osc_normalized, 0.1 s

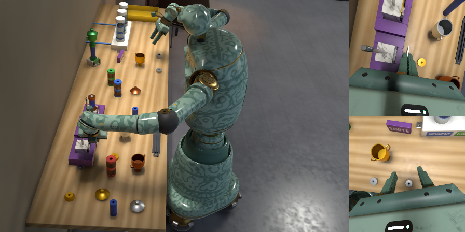R 340 -497 117, 49 13 -86, 26 -97 0, 54. L 546 385 105, -1 -50 -87, -100 1 1, 2. Base. Camera 314 1604 1259, -6 -77 -63, -100 0 9

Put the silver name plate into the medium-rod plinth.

[0.000, 0.000, 0.000, 0.000, 0.000, 0.000, 0.01, 0.064, 0.015, 0.005, 0.000, 0.000, 0.000, 1.00, 0.000, 0.000, 0.000]
